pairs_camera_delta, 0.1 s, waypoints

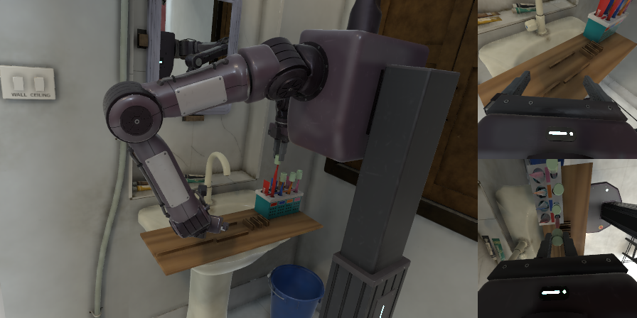R 151 -9 1216, -11 94 31, 56 32 -77, 22. L -97 202 1013, 8 22 97, 98 16 -12, 108. Base. Camera 623, 11 -94 -31

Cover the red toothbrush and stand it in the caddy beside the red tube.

R: position x=-4 y=+29 z=+10 rotation rx=-0.6 ry=-0.2 rz=+0.3 grip=-22 | L: position x=+0 y=+0 z=+0 rotation rx=+0.4 ry=+0.2 rz=-0.4 | base forward=+0 left=+0 turn_left=+0.0
